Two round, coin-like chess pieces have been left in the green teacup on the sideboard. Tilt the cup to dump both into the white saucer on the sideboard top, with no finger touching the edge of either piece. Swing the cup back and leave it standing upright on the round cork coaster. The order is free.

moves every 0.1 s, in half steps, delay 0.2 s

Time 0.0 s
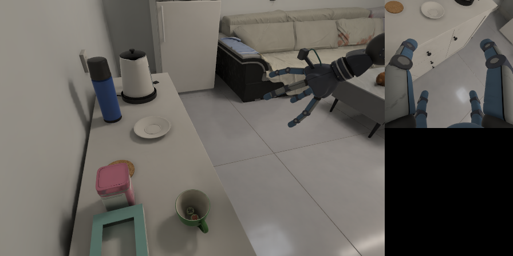C538 R572577389440572536576537554150t500414647i586500647m500586647r414500647e630523309

hold
B500499502
B498497508
B496495516
B494493524
B493490532
B492487540
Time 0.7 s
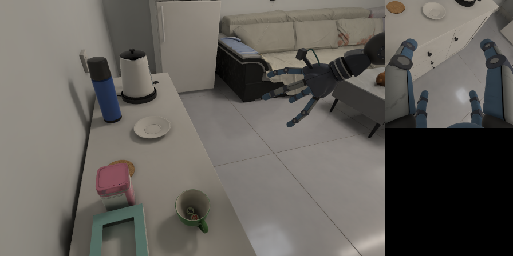C538 R569577389439572534574537557150t500414647i586500647m500586647r414500647e630523311

B490484547
B488482554
B487480560
B487479565
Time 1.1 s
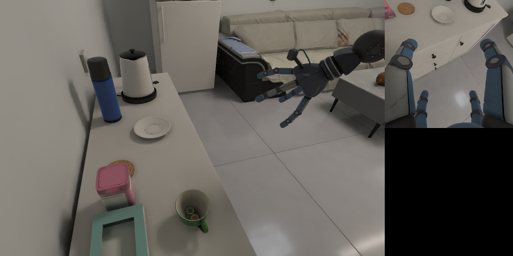C538 R559577387435572524565537567150t500414647i586500647m500586647r414500647e631523319

B486477569
B485476574
B484474577
B484473580
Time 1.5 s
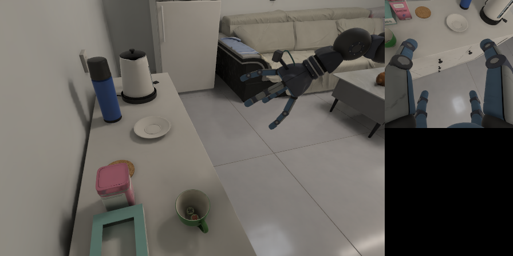C538 R548577382431572512552537577150t500414647i586500647m500586647r414500647e630523330

B483473582
B483473583
B483472583
B484472583
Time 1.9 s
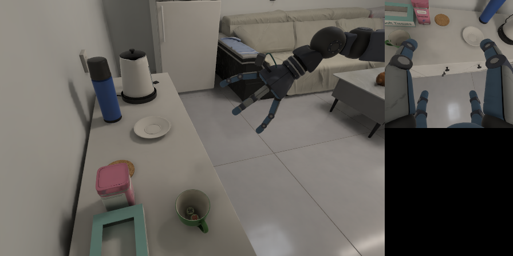C538 R533577372431572493529537589150t500414647i586500647m500586647r414500647e627523343

B484473581
B484474579
B484475576
B485476572
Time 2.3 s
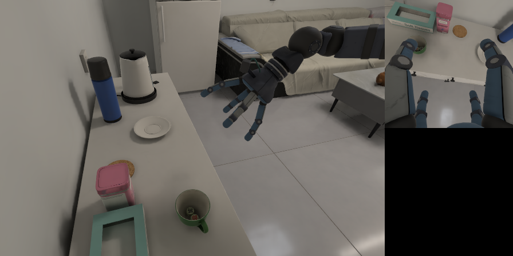C538 R521577359434572476506537593150t500414647i586500647m500586647r414500647e620523354

B486478568
B487480563
B488481557
B489483550
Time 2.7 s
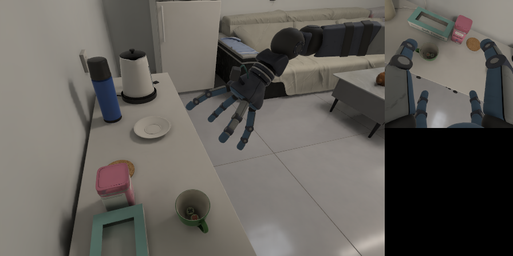C538 R515577347441572463487537592150t500414647i586500647m500586647r414500647e612523362

B491486544
B492488537
B494491529
B495493521
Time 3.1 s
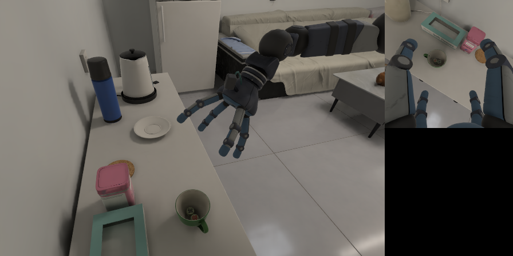C538 R512577339446572456475537590150t500414647i586500647m500586647r414500647e606523366

B497496513
hold
hold
hold
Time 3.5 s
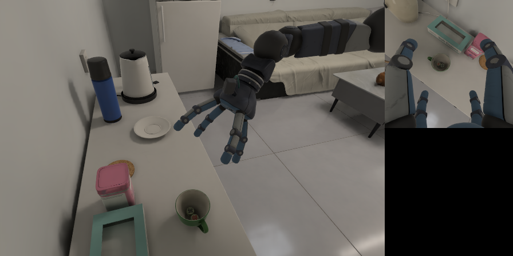C538 R511577335449572453470537588150t500414647i586500647m500586647r414500647e604523368

hold
hold
R500510500e500510500
R500524500e500524500
R500540500e500536500
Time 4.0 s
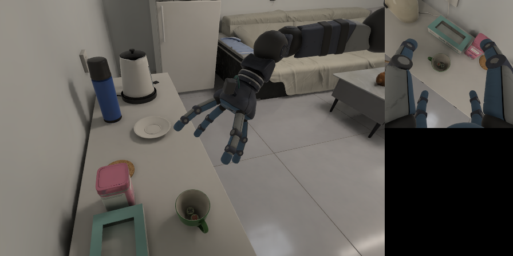C538 R511577335448572453470537588150t500414647i586500647m500586647r414500647e604523368

R500550500e500540500
R500548500e500542500
R500544500e500542500
R500540500e500542500
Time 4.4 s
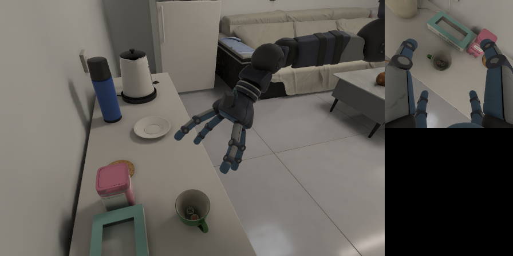C538 R511587335449572453470537588150t500414647i586500647m500586647r414500647e604532368

R500540500e500542500
R500536500e500542500
R500524500e500536500
hold
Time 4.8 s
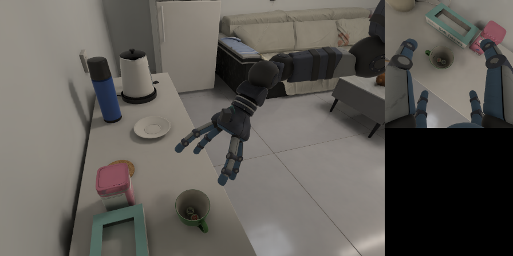C538 R511597335449572453470537588150t500414647i586500647m500586647r414500647e604541368

hold
hold
hold
R500500500
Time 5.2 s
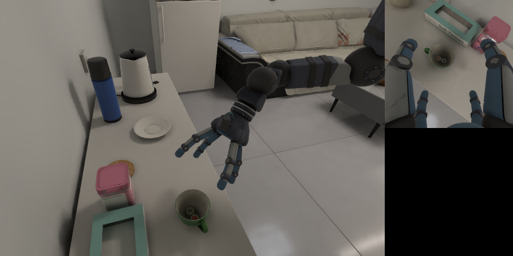C538 R511598335448572453470537588150t500414647i586500647m500586647r414500647e604543368

R501498498502498501500t500503500i497500500m500497500r503500500
R501494498508496503500t500506500i494500500m500494500r506500500
R501488496514490505500t500509500i491500500m500491500r509500500
R500484493520486509500t500511500i490500500m500490500r510500500
R500484493527482513500t500509500i489500500m500489500r511500500
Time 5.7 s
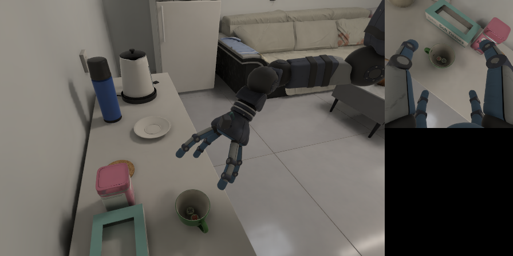C538 R512597335449573454468533589147t500419647i581500647m500581647r419500647e605543368

R504484491527480513500t500507500i489500500m500489500r511500500
R501482491527478513500t500505500i489500500m500489500r511500500
R502482489528478512500t500505500i496500500m500496500r504500500
R503484488527478511500t500506500i496500500m500496500r504500500
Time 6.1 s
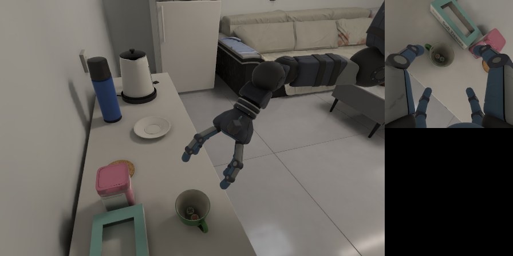C538 R512593333448576461453512588123t500430647i568500647m500568647r432500647e607543367

R503486488527476511500t500501500i497500500m500497500r503500500
R503488488527476511500t500509501i479500499m500479499r521500499
R503490488525476510500t500499500i499500500m500499500r501500500
R503492488523474508500t500502500
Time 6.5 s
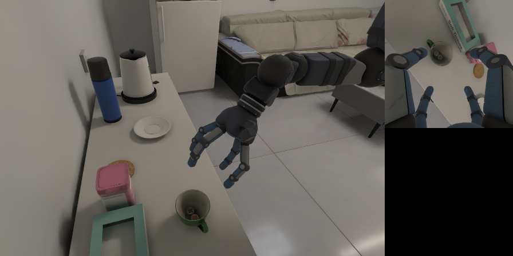C538 R512590331448579468438491578112t500435647i563500647m500563647r437500647e608543366

R502498487523472508500t500501499i507500500m500507500r493500500
R500504486524472507500t500502499i504500499m500504499r496500499
R500512486524472507500
R499518487523472506500
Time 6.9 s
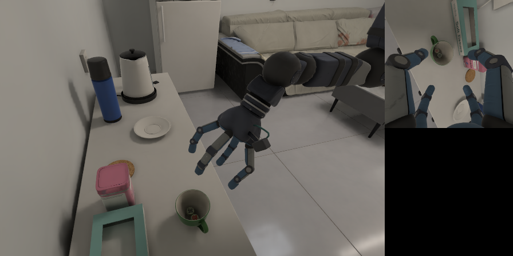C538 R513589328449581472425474561107t500438647i560500647m500560647r440500647e607543366

R498528489522474503500i501500500m500501500r499500500
R493530488518478502500
R494530491511486502500
R496524495504494501500
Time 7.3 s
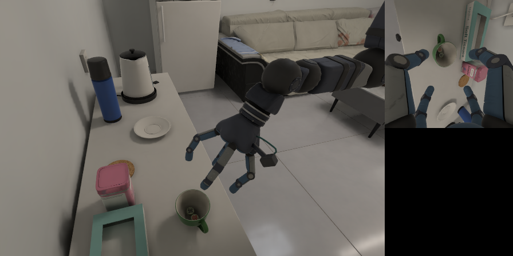C538 R512594325451584476415462537107t500439646i562500646m500562646r438500646e605543365

R499512497
hold
R500500500500500500500
R500500500
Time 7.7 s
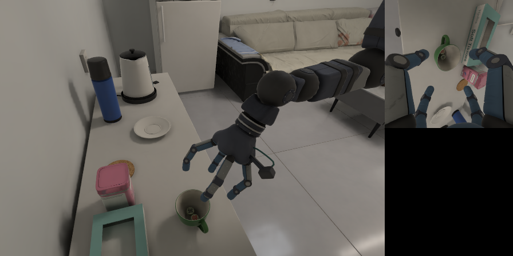C538 R512598325452584476415461534108t500439646i562500646m500562646r438500646e604543364

R497504498
R490514493502500497500
R482526488503498495500
R474540485503500492500
R472550484502500489500
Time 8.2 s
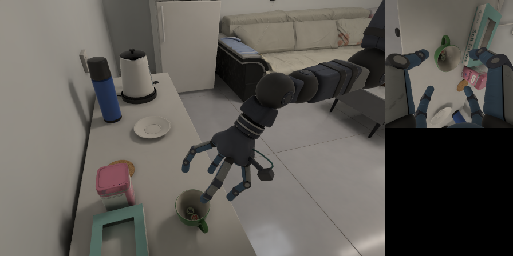C538 R510600323453585477414462534108t500439646i562500646m500562646r438500646e601543363

R470554484502500489500
R473552487504500491500
R479544488
R484534492502500497500t500502500i497500500m500497500r503500500
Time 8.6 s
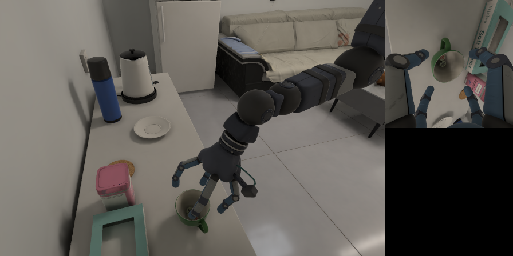C538 R504611320459589479411467533108t500439646i562500646m500562646r438500646e589540358

R491524496t500505500i493500500m500493500r507500500
R495512497t500501500i499500500m500499500r501500500
R498504499t500501500i496500500m500496500r504500500
Ri501500500m500501500r499500500
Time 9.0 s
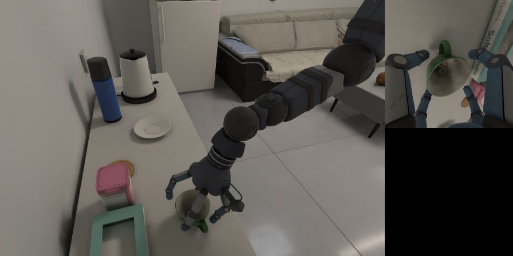C538 R501618319461590480411469532101t500441646i558500646m500558646r442500646e583538356

hold
Rt500501500i497500500m500497500r503500500
Rt500505500i493500500m500493500r507500500
Rt500508500i490500500m500490500r510500500
Rt500510500i489500500m500489500r511500500
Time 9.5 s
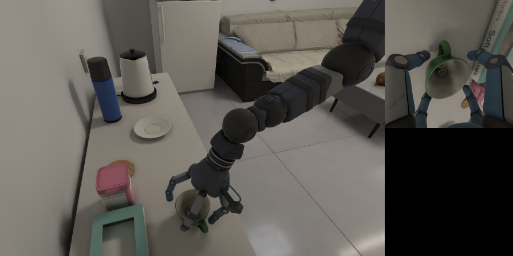C538 R501618319461590480411469532098t500442646i556500646m500556646r444500647e583538356

Rt500511500i488500500m500488500r512500500
Rt500501500i496500500m500496500r501500500
Rt500505500i492500499m500494499r509499499
Rt500511498i483499496m500485496r518499496
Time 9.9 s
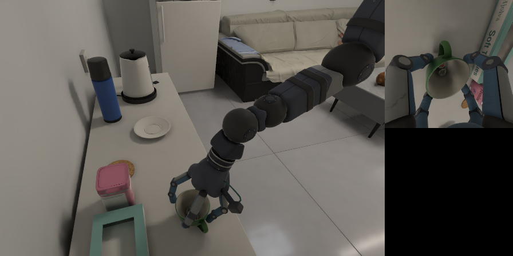C538 R501618319461590480411469532082t500449647i549500647m500547647r450501647e583538356

Rt500516497i477500494m500479495r525499494
R500500500
hold
Rt500515497
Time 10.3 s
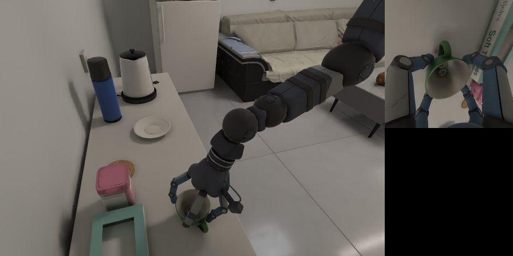C538 R501618319462590480411469532079t500450647i547500646m499545646r452500646e583538356

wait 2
R500488500
R502472501
R505454503497500505500
R509440504494500508500
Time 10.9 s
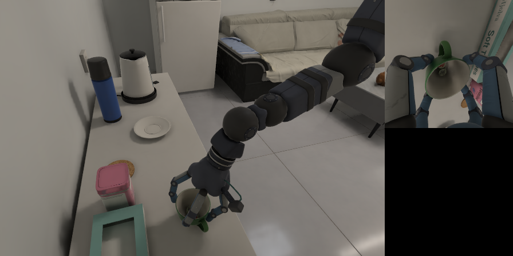C538 R501615319461590480411469532079t500450646i547500646m499545646r452500646e585539356

R511446505496500509500
R506460502496500509500
R503480499i479499496m501481496r524498495
hold
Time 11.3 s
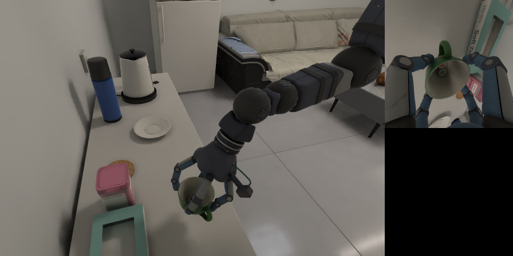C538 R503604319456587477413464533079t500450646i547500646m499545646r452500646e592541360

R500498500
hold
R500500500
hold
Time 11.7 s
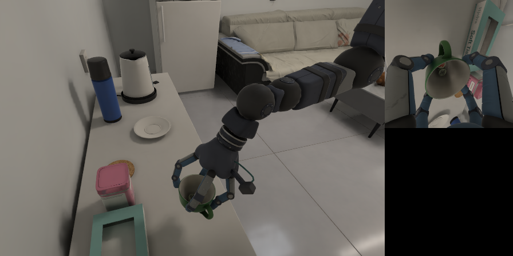C538 R503603320455586477413464533079t500450646i547500646m500545646r452500646e593541360

B497499503
B492498508
B485496514
Ri479499495r524497494 B479493520
B474491526
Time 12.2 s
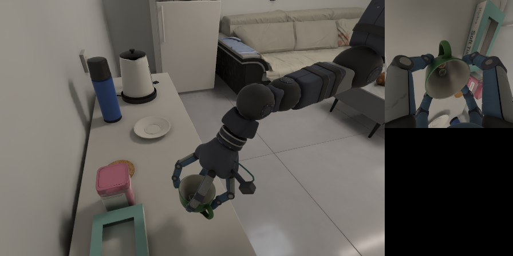C538 R503603320456586476413464532079t500450646i547500646m500545646r452500646e592541363

B468490531
B463488536
B458486541
B454484546
